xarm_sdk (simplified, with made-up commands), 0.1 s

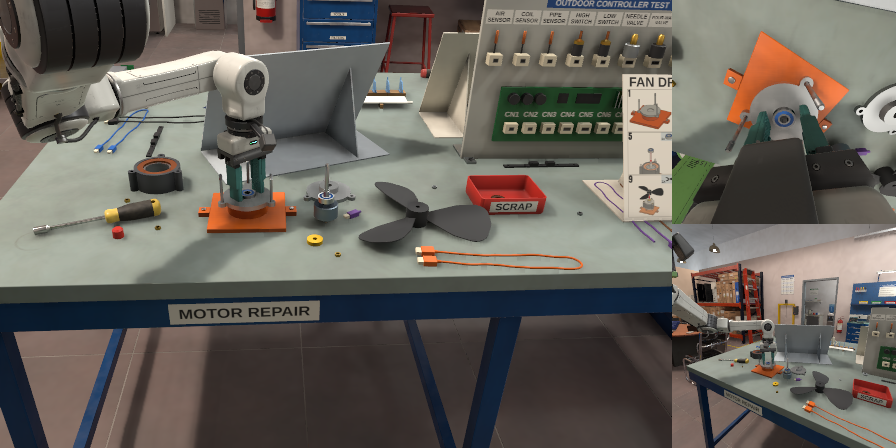R 812 -27 934, 0 0 -100, 79 -61 0, 44. Base. Camera -211 -298 1479, 86 8 -51, 11 -99 4
arm.set_servo_cartesian([811.7, -27.2, 934.0, 180.0, 0.1, 52.5])
arm.set_gripper_position(395)
base.move(0.0, 0.0, 0.0)

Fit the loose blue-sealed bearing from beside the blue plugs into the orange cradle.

arm.set_servo_cartesian([811.4, -27.5, 935.1, 179.9, 0.2, 52.4])
arm.set_gripper_position(407)
base.move(-0.1, 0.0, 0.0)
